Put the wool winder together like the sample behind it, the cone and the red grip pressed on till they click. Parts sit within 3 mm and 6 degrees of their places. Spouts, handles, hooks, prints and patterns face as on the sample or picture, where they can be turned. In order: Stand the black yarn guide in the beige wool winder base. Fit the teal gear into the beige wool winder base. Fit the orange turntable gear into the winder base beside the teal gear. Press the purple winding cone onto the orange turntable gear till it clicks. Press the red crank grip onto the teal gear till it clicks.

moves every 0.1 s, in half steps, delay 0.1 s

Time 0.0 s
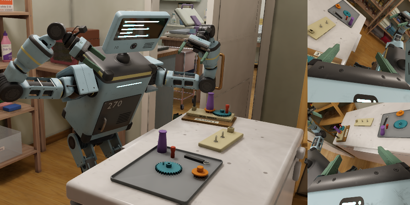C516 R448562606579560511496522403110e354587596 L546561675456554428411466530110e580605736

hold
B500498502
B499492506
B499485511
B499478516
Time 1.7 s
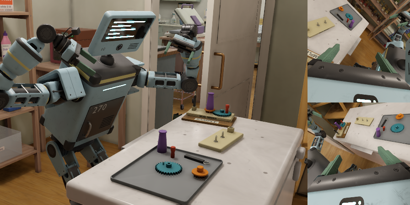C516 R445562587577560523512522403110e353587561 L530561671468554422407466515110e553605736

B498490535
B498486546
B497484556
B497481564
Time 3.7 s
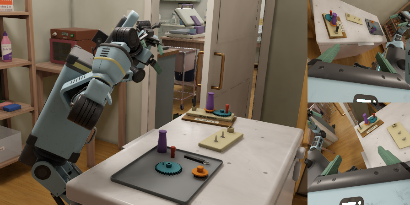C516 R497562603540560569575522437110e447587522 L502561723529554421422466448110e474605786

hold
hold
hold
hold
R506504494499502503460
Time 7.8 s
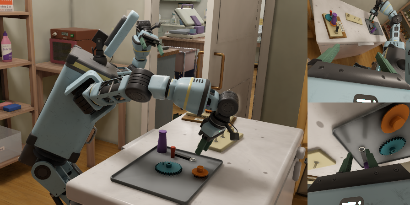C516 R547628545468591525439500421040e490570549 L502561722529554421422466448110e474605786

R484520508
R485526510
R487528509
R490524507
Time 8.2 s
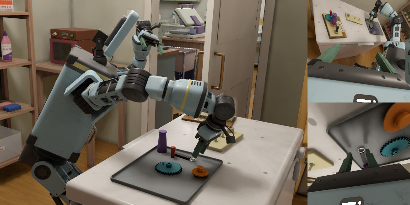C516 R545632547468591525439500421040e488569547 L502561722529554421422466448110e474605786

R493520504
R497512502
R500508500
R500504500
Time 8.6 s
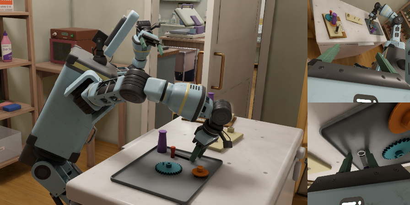C516 R543637548468591525439500421040e487570546 L502561722529554421422466448110e474605786

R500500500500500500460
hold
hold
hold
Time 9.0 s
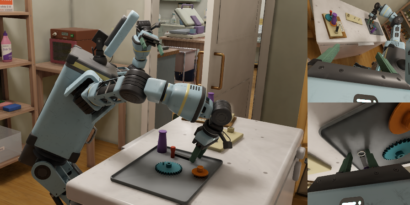C516 R543637548468591525439500421039e487570546 L502561722529554421422466448110e474605786

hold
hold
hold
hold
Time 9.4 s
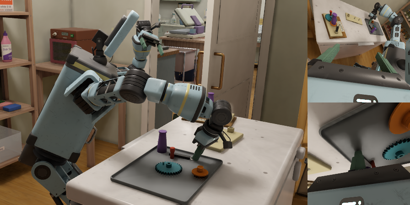C516 R543637548468591525439500421000e487570546 L502561722529554421422466448110e474605786

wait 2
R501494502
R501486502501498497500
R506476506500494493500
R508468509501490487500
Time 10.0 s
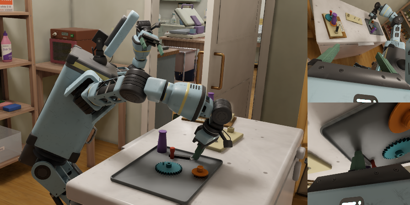C516 R543635548468592525440501420000e486569546 L502561722529554421422466448110e474605786

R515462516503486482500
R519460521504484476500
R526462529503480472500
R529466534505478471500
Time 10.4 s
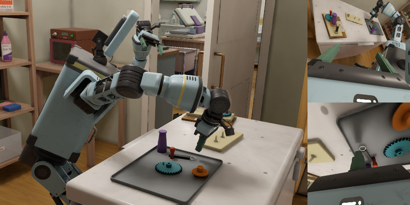C516 R547627552480595524450511414000e481564544 L502561722529554421422466448110e474605786

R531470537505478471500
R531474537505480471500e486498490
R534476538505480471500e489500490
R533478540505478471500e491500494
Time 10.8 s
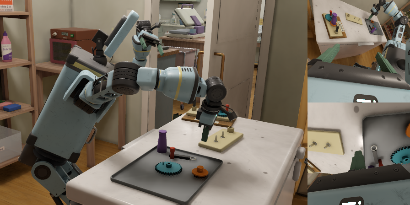C516 R553621559496597524466521408000e478563543 L502561722529554421422466448110e474605786

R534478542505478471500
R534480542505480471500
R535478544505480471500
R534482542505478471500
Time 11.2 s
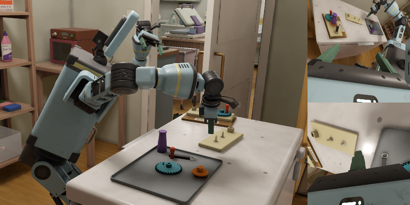C516 R561616569515595529489531405000e477562542 L502561722529554421422466448110e475605786

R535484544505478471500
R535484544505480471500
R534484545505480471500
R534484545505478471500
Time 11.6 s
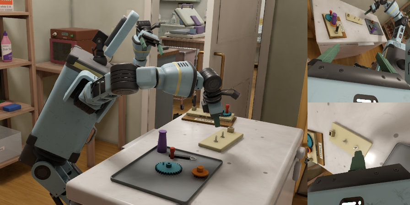C516 R569612578530589535511533406000e477563542 L502561722529554421422466448110e475605786

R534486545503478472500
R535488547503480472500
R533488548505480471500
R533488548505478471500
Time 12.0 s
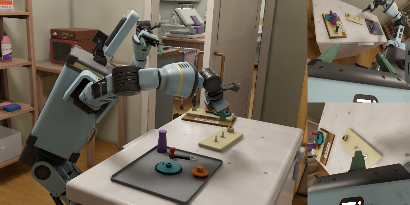C516 R575609587540581542530532410000e479565542 L502561722529554421422466448110e475605786

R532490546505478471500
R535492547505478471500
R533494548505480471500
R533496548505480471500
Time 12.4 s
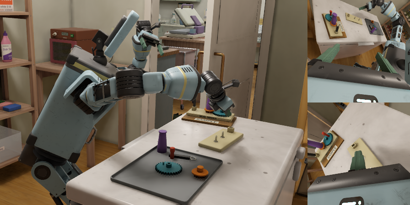C516 R583607598550568553553525419000e484569544 L502561722529554421422466448110e475605786

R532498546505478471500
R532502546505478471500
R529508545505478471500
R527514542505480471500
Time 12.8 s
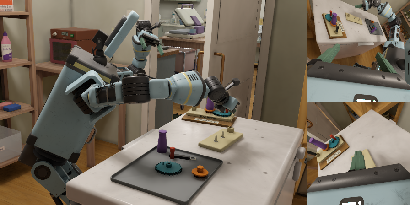C516 R590607609554555564569514429000e489576546 L502561722529554421422466448110e475605786

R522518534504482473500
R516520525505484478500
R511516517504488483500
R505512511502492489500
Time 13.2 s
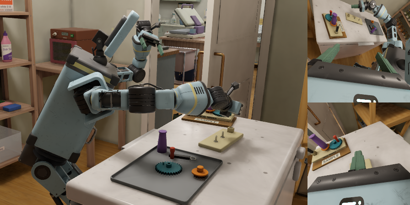C516 R595610615554543572579502439000e494585547 L502561722529554421422466448110e475605786

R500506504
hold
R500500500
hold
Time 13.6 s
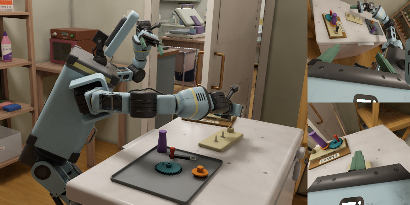C516 R595611616554540574581500441000e494586547 L502561722529554421422466448110e475605786

hold
R497502495498502504540
R490504488497504507500
R483506478494508513500
R476508470493512519500
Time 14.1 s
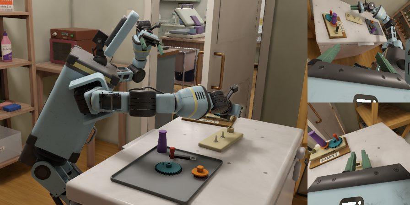C516 R594612614554544572579502439025e493585546 L502561722529554421422466448110e475605786

R470508465492516524500
R467512460491518530500
R465512456489518531500e476468489
R464512455489518531500
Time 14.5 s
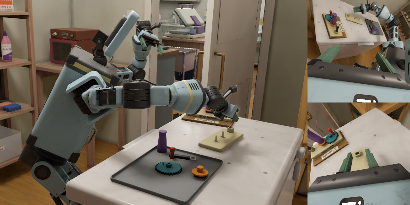C516 R586615605552560561569513429040e487576543 L502561722529554421422466448110e474605786

R464512455491518530500
R464512455489518531500
R462512456488518529500
R460510457488518529500
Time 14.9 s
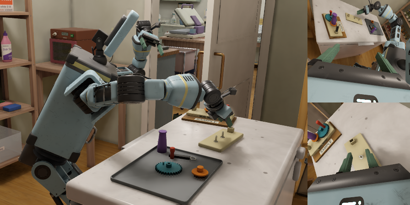C516 R579617597545573551556521420040e483572541 L502561722529554421422466448110e474605786

R462512456489518531500
R462512456489518531500
R460512457491518530500
R460510457491518530500
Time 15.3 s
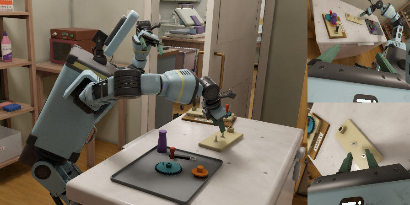C516 R571620587533586539540525412040e480567541 L502561722529554421422466448110e474605786

R460510457489518531500
R460510457489518531500
R460510457488518529500
R458510458488518529500
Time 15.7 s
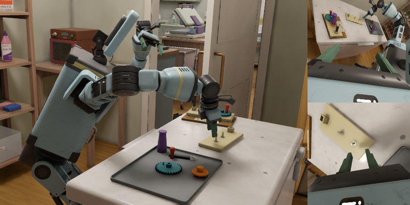C516 R562622578518594529521525406040e478564542 L502561722529554421422466448110e474605786

R458508458491518530500
R458508458491518530500
R458510458489516531500
R458510458489516531500e505502504
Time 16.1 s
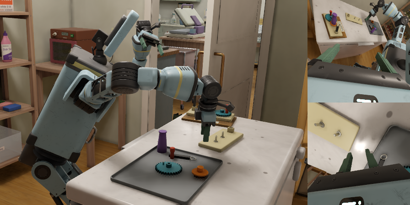C516 R553624569500598520503520402040e478562543 L502561722529554421422466448110e474605786

R458510458489518531500
R458510458491518530500
R458508461490518528500
R458510461488518529500
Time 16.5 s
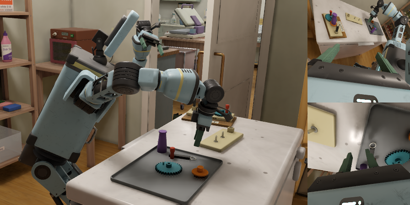C516 R544626560480597515487512402040e479562544 L502561722529554421422466448110e474605786

R463510464490516528500
R470510472494514523500
R478510481494510516500
R485506488495506510500
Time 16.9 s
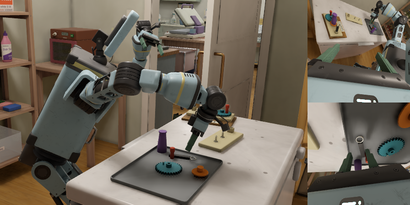C516 R536629552463592511473501404040e481563544 L502561722529554421422466448110e474605786

R493502493
hold
R500500500
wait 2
R498506501
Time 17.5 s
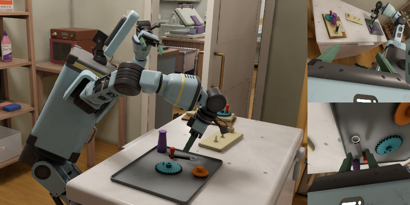C516 R535629552461591511473500404040e481563545 L502561722529554421422466448110e474605786

R496514500500498500500
R492522503
R491528504501498502500
R492528503
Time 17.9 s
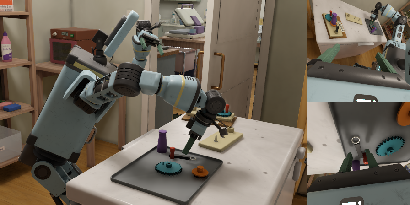C516 R534631552461591510473500404040e481564544 L502561722529554421422466448110e474605786

R491526501
R494518502
R498510501
R500504500
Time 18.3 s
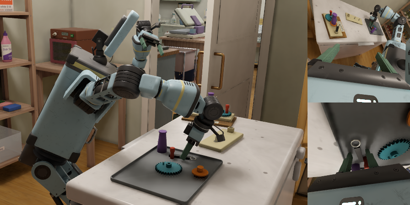C516 R533637552460591511474500403040e481566543 L502561722529554421422466448110e474605786

R500502500
R500500500500500500460
hold
hold
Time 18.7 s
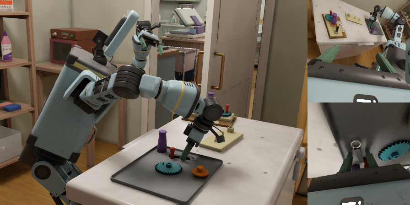C516 R532637552460591511474500403024e481566543 L502561722529554421422466448110e474605786

hold
hold
hold
R500494504501498497500
R503486508
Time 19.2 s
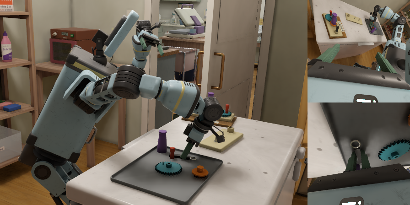C516 R533637553461591511474500403014e480565543 L502561722529554421422466448110e474605786

R509476513503496493500
R516466518504492488500
R523460525509488480500
R528460532510486475500
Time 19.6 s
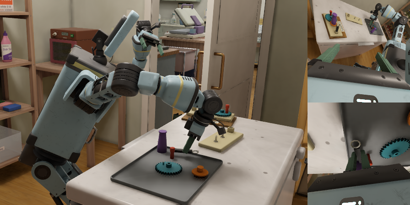C516 R536630557469594512480506402014e478563543 L502561722529554421422466448110e474605786

R534462535510484472500
R538464537511482469500
R543468541511480469500
R544472543511482469500
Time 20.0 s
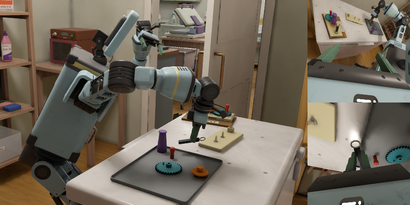C516 R544622565488598516496516401014e475561542 L502561722529554421422466448110e474605786

R544474543511482469500
R545476545513482468500
R545476545513482468500
R545478545511482469500
